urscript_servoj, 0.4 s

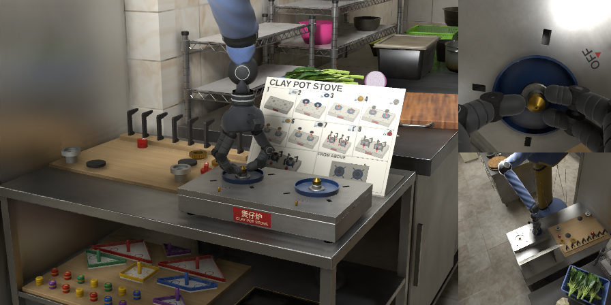R joints 25 95 -63 91 -52 4 -24, 408 -873 869, -1 1 -100, -39 92 1, 21, tips 0 -22 159, 15 20 160, -15 21 160. Torso joints 863. Base. Camera -1323 -909 1450, 96 4 -29, 4 -100 -2
servoj([0.4356, 1.6655, -1.1037, 1.5920, -0.9084, 0.0710, -0.4235])
rq_move(221)
set_thumb([0.000, -0.022, 0.159])
set_index([0.015, 0.020, 0.160])
set_middle([-0.015, 0.021, 0.160])
set_torso([0.863])
set_base([0.000, 0.000, 0.0000])

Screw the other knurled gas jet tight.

servoj([0.5011, 1.6576, -1.1567, 1.5871, -0.9225, 0.0642, -1.2160])
set_middle([-0.015, 0.021, 0.161])
set_torso([0.864])
set_base([0.000, 0.000, -0.0002])
